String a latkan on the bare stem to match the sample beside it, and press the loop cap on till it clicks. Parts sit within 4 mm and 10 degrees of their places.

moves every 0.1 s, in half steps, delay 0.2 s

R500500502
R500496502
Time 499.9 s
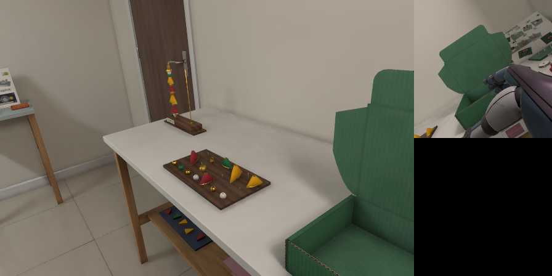C522 R506578293503514599598479500081t513490603i518589604m503590605r489590602l476588586e422606256

R500486502e500486500
R500470502e500470500
R500456502e500458500
R500448502e503454497
R500444502e503452495
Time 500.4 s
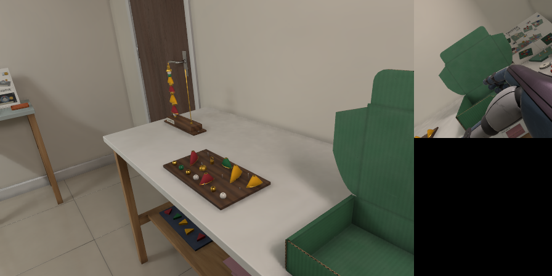C522 R506575293503514599598479500081t513490603i518589604m503590605r489590602l476588586e422604256

R500450502e500454498
R500456502e500456500
R500456502e500456500
R500456502e500456500
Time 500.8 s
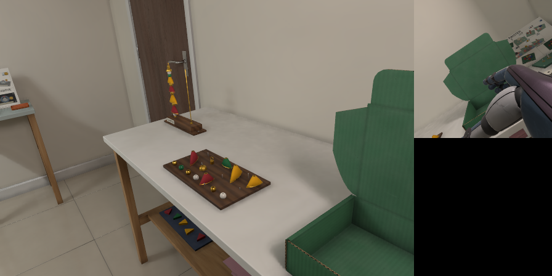C522 R506565293503514599598479500081t513490603i518589604m503590605r489590602l476588586e422594255

R498456501e500456502
R498456501e500456500
R500456502e500456500
R500456502e500456500
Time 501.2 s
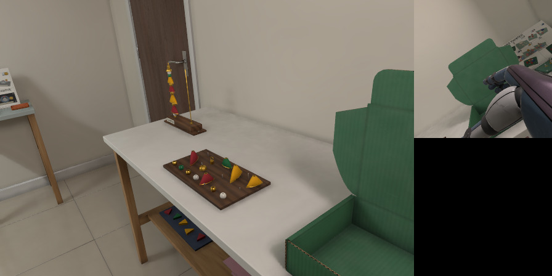C522 R506555293503514599598479500081t513490603i518589604m503590605r489590602l476588586e422583255

R500456502e500456500
R500460502e500458502
R500468502e497460505
R499482504e497474505
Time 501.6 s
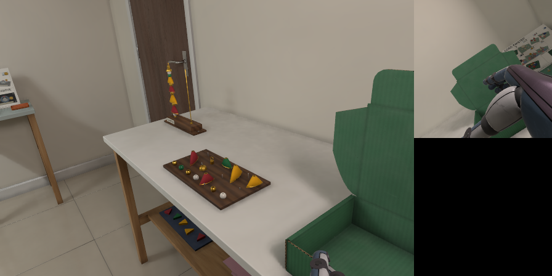C522 R506547293503514599598479500081t513490603i518589604m503590605r489590602l476588586e422576255

hold
hold
hold
hold
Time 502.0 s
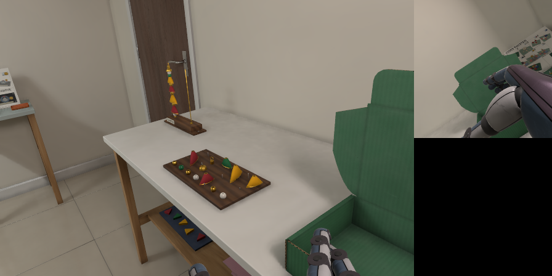C522 R506543293503514599598479500081t513490603i518589604m503590605r489590602l476588586e422571256

R500498502
B500502500
B502507500
B504513501
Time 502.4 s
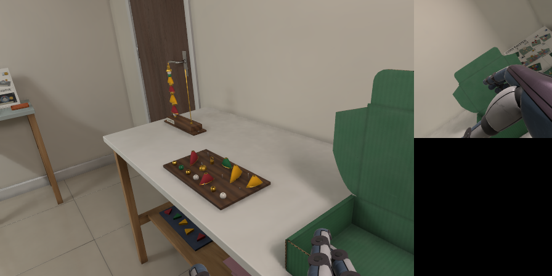C522 R506543293503514599598479500081t513490603i518589604m503590605r489590602l476588586e422571256

B506520501
B507526501
B509532502
B510538502
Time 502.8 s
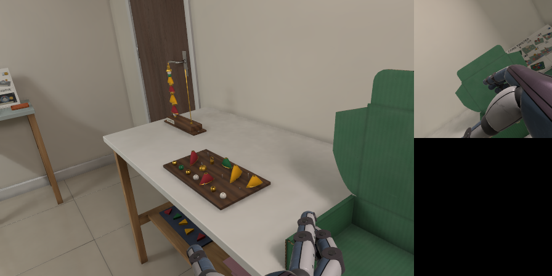C522 R505543300503514599598479500081t513490603i518589604m503590605r489590602l476588586e421571262

B512543502
B513548503
B514553503
B515556503
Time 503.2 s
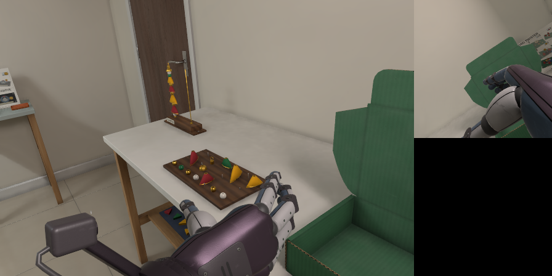C522 R502543319502514599598479501081t513490603i518589604m503590605r489590602l476588586e418571278

B516560503
B517563503
B518565503
B519567504
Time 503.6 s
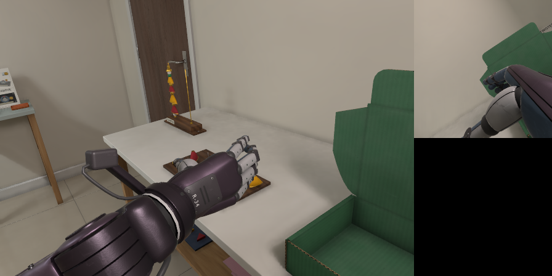C522 R497543347501514599598479502081t513490603i518589604m503590605r489590602l476588586e414571304

B518568504
B518569504
B519569504
B519567503
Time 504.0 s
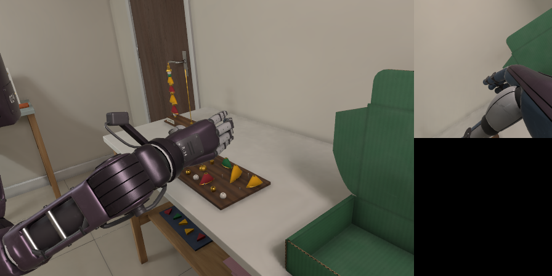C522 R491543378500514599598480503081t513490603i518589604m503590605r489590602l476588586e409571335

B518567503
B517565504
B517562504
B516558503
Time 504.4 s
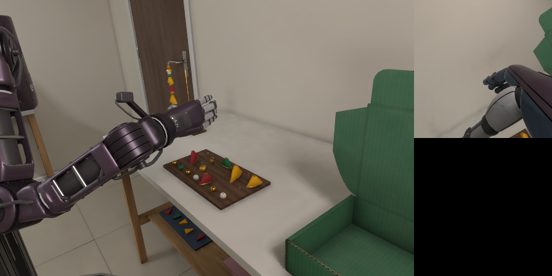C522 R485543410499514599598480504081t513490603i518589604m503590605r489590602l476588586e403571366

B515555502
B514551502
B512545503
B511540503
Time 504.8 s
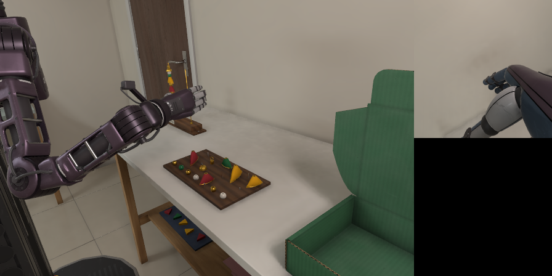C522 R480543437498514599598479505081t513490603i518589604m503590605r489590602l476588586e398571393

B510535502
B508530501
B506523501
B504516501
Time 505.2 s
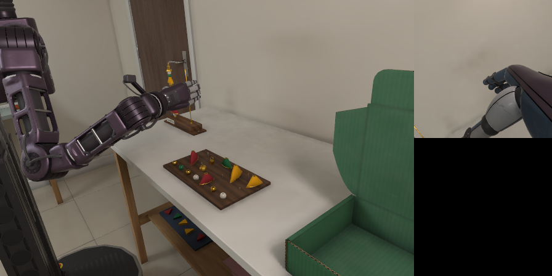C522 R476543455498514599598479505081t513490603i518589604m503590605r489590602l476588586e395571412

B503509501
hold
hold
hold
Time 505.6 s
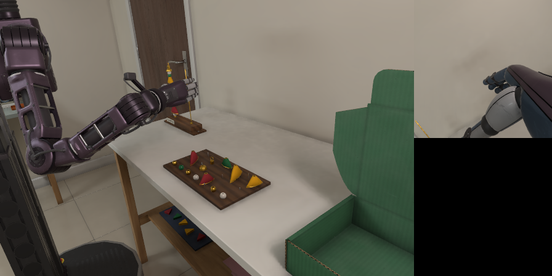C522 R475543462497514599598479506081t513490603i518589604m503590605r489590602l476588586e393571420

hold
hold
hold
hold
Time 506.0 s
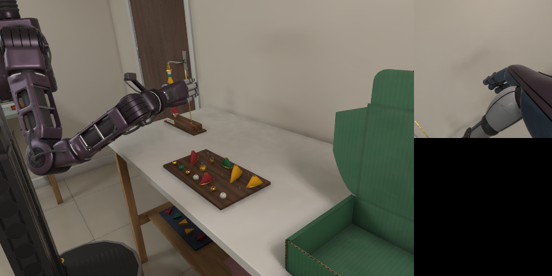C522 R475543462497514599598479506081t513490603i518589604m503590605r489590602l476588586e393571420

hold
Rm500499500
Ri498500500m500484499r500491501l500498501
Ri496500500m500463488r500464495l502480506
Ri496500500m501453468r502446473l505455497
Ri497500500m502465463r502457456l506449473
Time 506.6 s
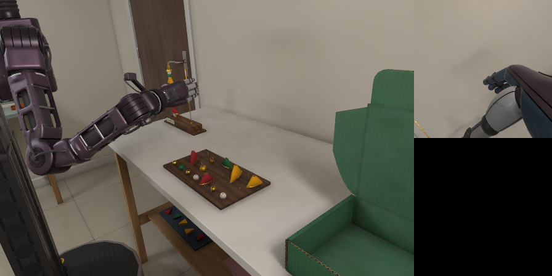C522 R475543462497514599598479506081t513490603i517589604m503580605r489584603l477586587e393571420

Rl503468461
Rm501496489l502490471
Rm500499494
Rr500500496l501500495
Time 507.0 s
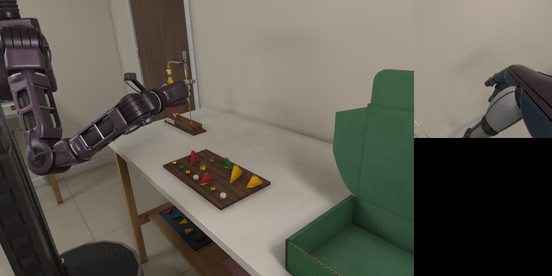C522 R475543462497514599598479506061t513490603i513589604m505537569r491533563l482532565e393571420

R502502500498500500500m500500497r500501497l500500496
R508514494493500502500r500501497l500501498e502490484
R520536480484500504500l500500499e506478462
R532560463473502508500e509460440
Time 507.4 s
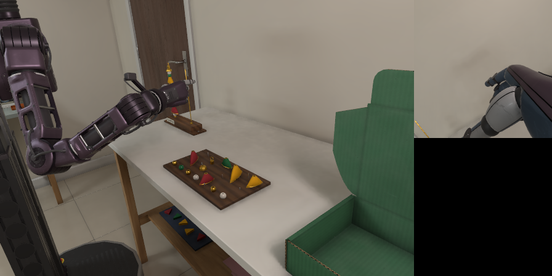C522 R475543462497515599598479506061t513489603i513589604m505536563r491534556l482533551e393570418

R542580441463504509500e515444425
R546594419452504510500e519426416
R543600397444506510500e526410416
R540596376438506509500e531398421
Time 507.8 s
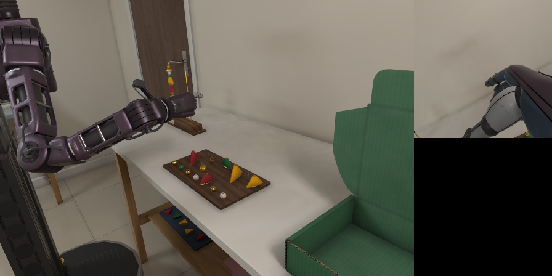C522 R482557452497534594599486508061t513489603i513589604m505536563r491534556l482533550e396560405

R535582362434506508500e536396433
R531560361436506506500e536400449
R525536370443506504500e534410463
R519518395454504503500e528432480
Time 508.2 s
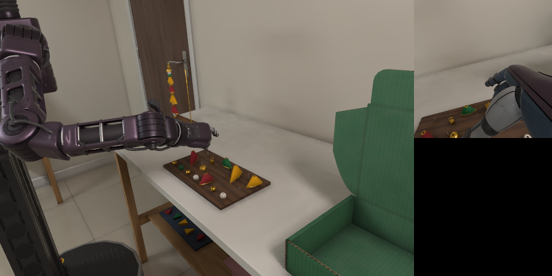C522 R489575430497565576600495508061t513489603i513589604m505536563r491534556l482533550e401545394

R510506430467502502500e519452488
R505502466e514474495
Re504490499
R500498502498502500500
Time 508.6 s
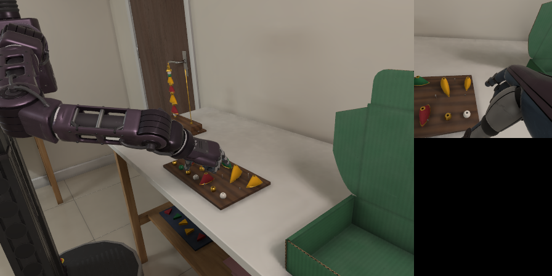C522 R493581407497586551600500507061t513489603i513589604m505536563r491534556l482533550e407531388

hold
hold
R503510505502504500500t500506501i500494501
R508526508504508499500t500512501i500489501
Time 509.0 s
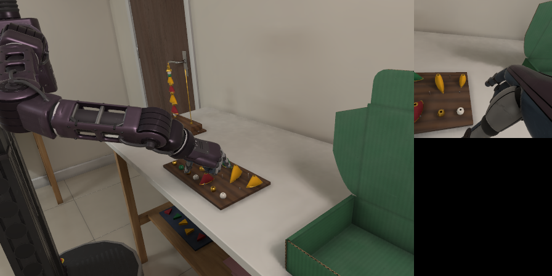C522 R493581405497587548600500506061t513489603i513589604m505536563r491534556l482533550e407529388

R513544514506516500500t500514501i500485501
R518558517508522500500t500512500i500487500
R522564518511526499500t500512500i500487500
R520562518511524499500t500513500i500488500
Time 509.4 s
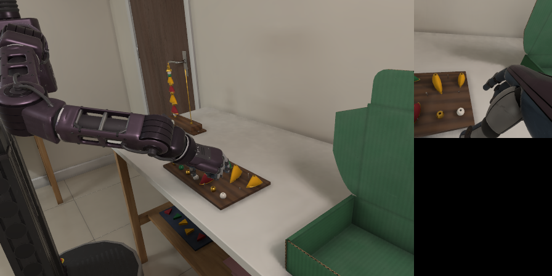C522 R496587407501586552600500498041t513502605i513575605m505536562r491534556l482533550e408534391

R515548514506518500500t500512500i500489500
R510532511504514499500t500509500i500495500
R504516507t500497500i500499500
Rt500510498i501487497m500500499r500500499l500500499
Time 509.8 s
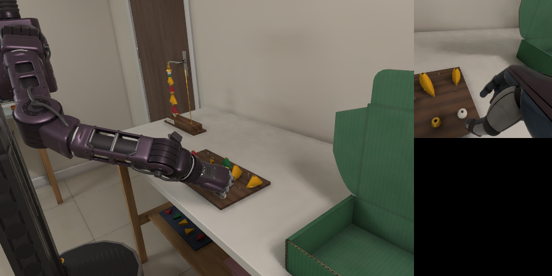C522 R500598409508582556599500485022t513515605i513562605m505536562r491534556l482533550e410541395

Rt500503500i500498500m500501500r501500500l501500500
Rt501517496i501486496m500500499r500500499l500500499
Rt500499500i499505501m500500501r500500501l500500501
hold
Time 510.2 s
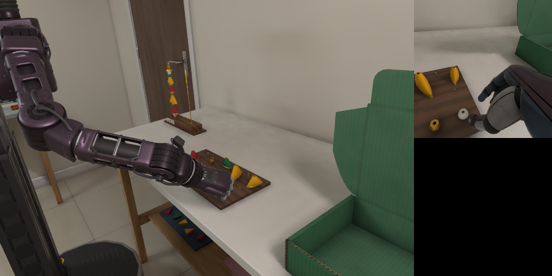C522 R500600410511582556598500482011t513522604i513554604m505537562r492534555l482533550e410543397

Rt499493502
R497498503
hold
hold
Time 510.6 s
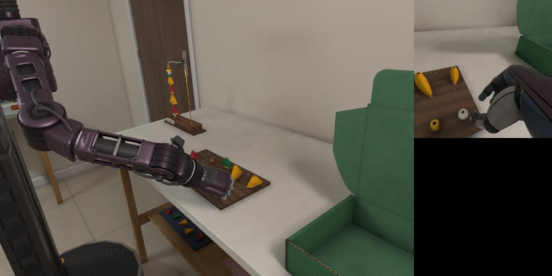C522 R500600410511582556598500482012t513522604i513557605m505537563r492534556l482533550e410543397

hold
R501506511
R501516521
R503528530
R502534532
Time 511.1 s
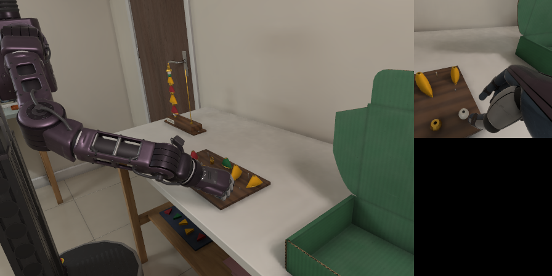C522 R500600411511582556598500482014t512521605i513558605m505537563r492534556l482533551e410543397

R502532523
R500526515
R500514506
hold
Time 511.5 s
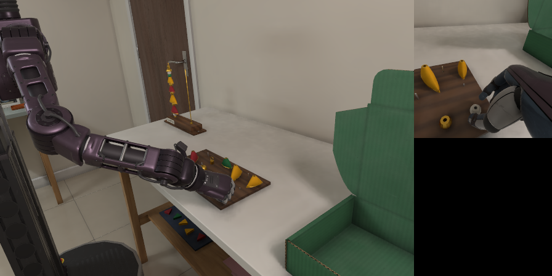C522 R501607416511582556598500482014t512521605i513558605m505537563r492534556l482533551e412548402

hold
Rt500507500i500496500
hold
R498498500i500496500
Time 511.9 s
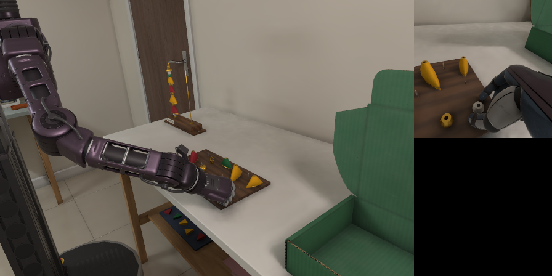C522 R501608417511582556598500482014t512521605i513558605m505537563r492534556l482533551e412549402

Rt500506499i500496500
Rt500501499i501496500
Rt500502499i500499500
Rt500507498i501495498m500500499r500500499l500500499
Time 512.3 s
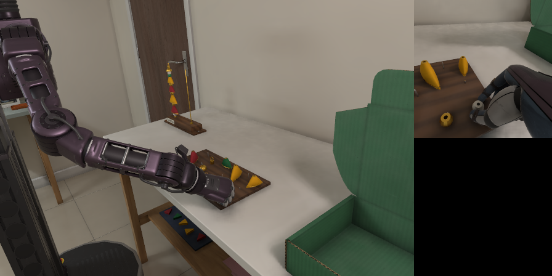C522 R501608416511582556598500482006t513527605i513554605m505537563r492534556l482533551e412549402

Rt501513497i501490497m500500497r500500497l501500498
Rt501515496i502488496
Rm500500497l501500498
Ri502488496m500500497r500500498l501500498
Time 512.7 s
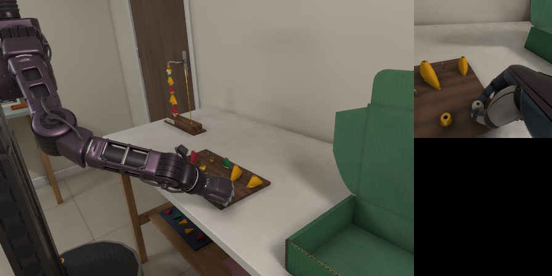C522 R501608416511582556598500482004t513528604i513552605m505537561r492534554l482533549e412549402

R500500502r500500498
Rt501509497i500492498m500500497r500500498l500500498
Rt501506498i500496499r500500498l500500498
Rm500500497r500500498
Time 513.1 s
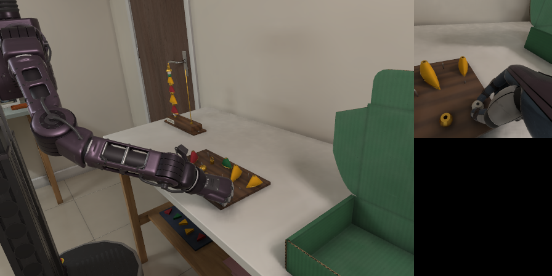C522 R501608416511582556598500482003t512528605i514552605m505537558r492534552l483533547e412549402

Rr500501498l500501499
Rm500500499
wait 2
R500480502
R499458506
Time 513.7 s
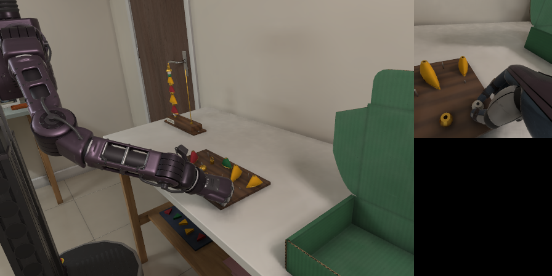C522 R501608416511582556598500482004t513528604i513553605m505537555r492534549l482534545e412549402

R496434522500498500500
R492422546500494500500i501494498m500500501e497434454
R489428576500488500500t502508498i501492498r499501499l500501499e508430463
R485440599500484500500t502509497i501491497m500501499
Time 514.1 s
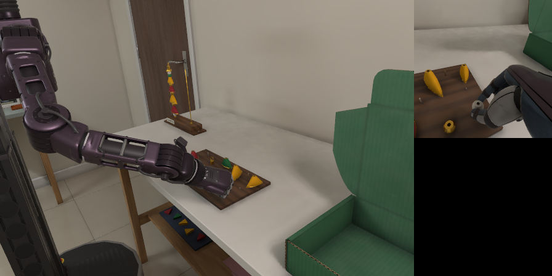C522 R501601418511582556598500482004t513528604i513553605m505537555r492534549l482534545e411543397

R484448611502482500500t502510497i501490497r500501499l500501499
R481448613502482500500t501511496i502489496m500501498r500501499l500500499
R482448609502482500500t501512496i502487496r500501499l500500499
R482448611500482500500
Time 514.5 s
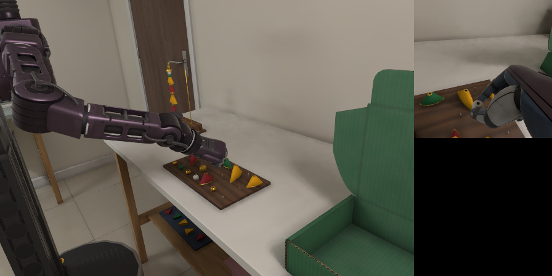C522 R498589435505582557600500492004t514529604i513553605m506538554r491535548l482535544e413530392

R484450611500482500500i502488496r500500499
R484450611500482500500
R484450611502482500500
R484450610502482500500
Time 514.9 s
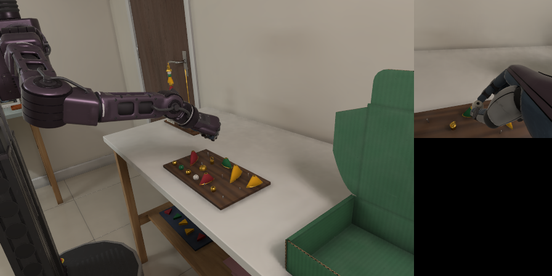C522 R495579457498582557600500504003t513529604i513552605m506538553r491536547l482535543e417531394

R482450611500482500500
R482448611500482500500
R482448609500482500500
R484450610500482500500
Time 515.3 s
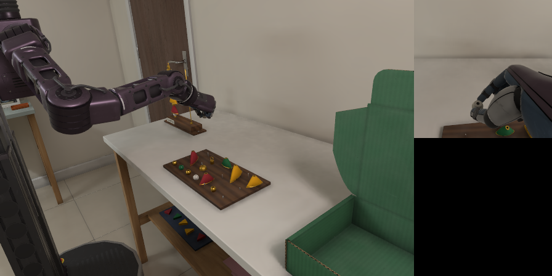C522 R492569479491582556599500516004t513529604i513552605m506538553r492536547l482535543e424538404

R484450610500482500500
R482450611502482500500
R482450609502482500500
R482450609500482500500t501510497i501490496
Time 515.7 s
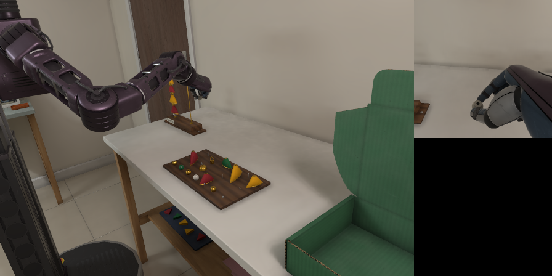C522 R489559501484582555596500528004t513529604i513552605m506538553r492536547l482535543e434542419

R482450609500482498500t500506499i500494498
R480450610500482498500t500504499i500495499m500500501r500500501e537470588
R480452609500482500500m500499501l501500501e534460585
R483454607500484500500t501506498i501494498e527460589
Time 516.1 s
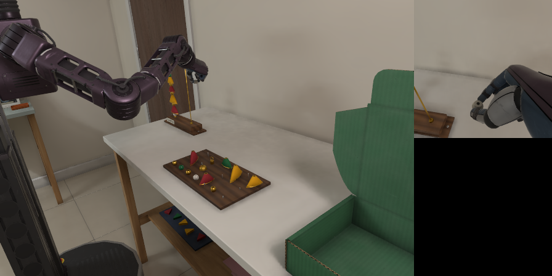C522 R485549523477582552592500540004t513528604i513552605m506538553r492536547l482535543e442541438

R483466607500484500500t501507498i501492498e517468593
R482480601500486498500t501509497i501491497
R484492577500490498500t501510497i502490497m500501499r500500499l500500499
R488498553502492499500t501511496i502489496
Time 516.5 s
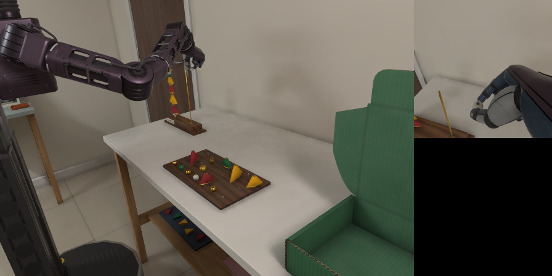C522 R482540545470582549586501551004t513528604i513552605m506537554r492536548l482535544e448533456

R493502527t501510497i502490497
Rt500505499i500494499
Ri500495499m500500501r500500501l500500501
hold
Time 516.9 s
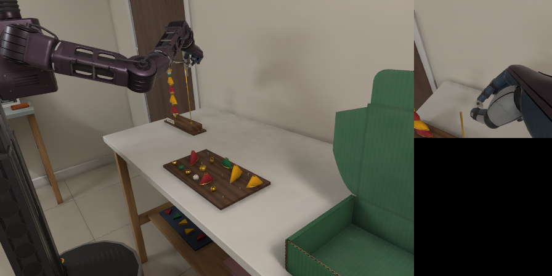C522 R480540557468582547583500556004t513529604i513552605m506538553r492536547l482535543e448532467

R498498501m500499502
R491498504501500496500
R477498509505500489500
R468502512508500485500
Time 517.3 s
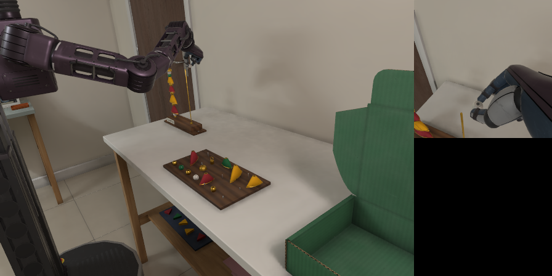C522 R480540557468582548583500556004t513528605i513553605m506537554r492536548l482535544e448532467

R470504513508500485500
R477504511505500489500
hold
hold
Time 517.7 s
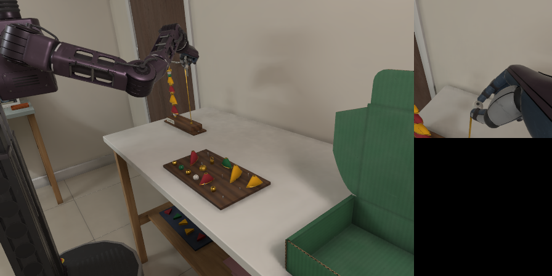C522 R476540559475582551582490556004t513528605i513553605m506537555r492536548l482535544e447535465

hold
hold
R496500501
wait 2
R496502501
R496506501
R496516501
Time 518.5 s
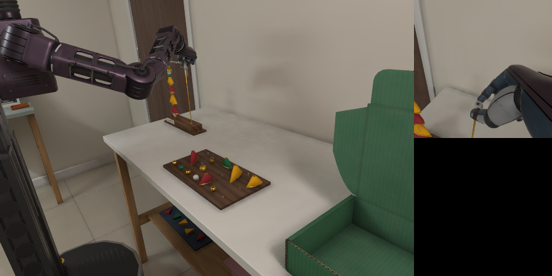C522 R475541560477582552582488556004t513528605i513553605m506537555r492536548l482535544e446536465

R496530501
R498550501
R498572501
R496590501
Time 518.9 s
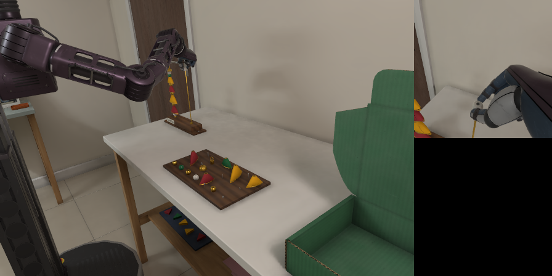C522 R474544560476582552582488556004t513528605i513553605m506537555r492536548l482535544e446538465

R496600501
R496604501
R496606501i501494498r500499501l501499501
R498604501
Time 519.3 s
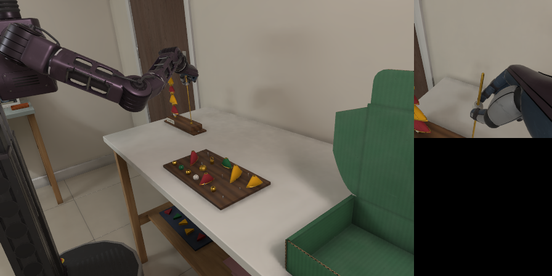C522 R474561560476582552582488556004t513528605i513553605m506537555r492536548l482535544e441546463

R498604501t501507498i501492497e476528504
R498600500t501509497i501491497m500501499r500501499l500501499e480524507
R496596499t502510497i502490497e478522513
R498580500t502512496i502489496m500501498r500501498e481516516
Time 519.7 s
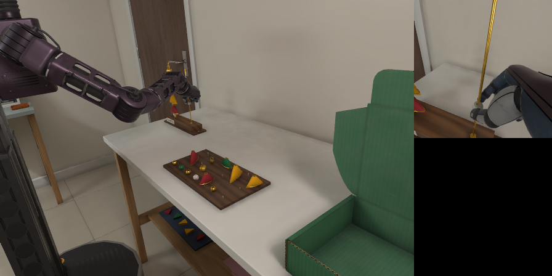C522 R474585560476582552582488556004t513528605i513552605m506537555r492535549l482534545e435554464

R498560501t502512496i502488496l500500499
R498536501
Rt501510497i501490497
Rt501506498i501494498
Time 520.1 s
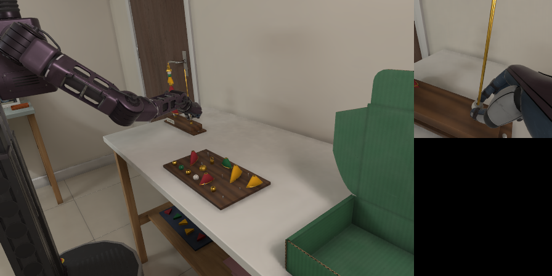C522 R474600560476582552582488556004t513529604i513552605m506538553r492536548l482535543e432557467

Rt500504499i501495499m500499501
Rr500500501l500500501
Rt500504499i500496499
Rt500502500i500499500m500501500
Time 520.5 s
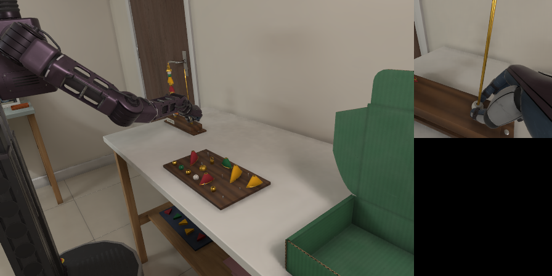C522 R474601560477582552582488556004t513528604i513552605m506538553r492536547l482535543e432557467

Rt500499500i500501500m500501499r500500499l500500499
Rt500497500i500503500l500500499
Rt500495500i500505500
Rt500493500i500506500m500499504r500499503l500500502
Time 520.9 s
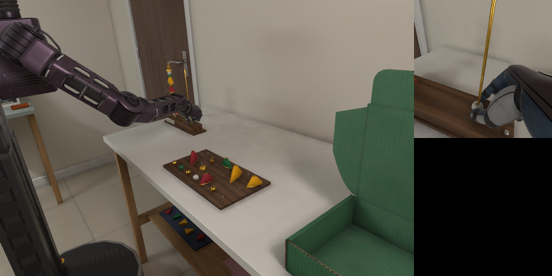C522 R474601560477582552582488556006t513527605i513553605m506538553r492536548l482535544e432557467

Ri500503500m500500505l500499503
Ri500501500m500500505r500497504l501498505
Rm499500505r500499505l501499504
hold
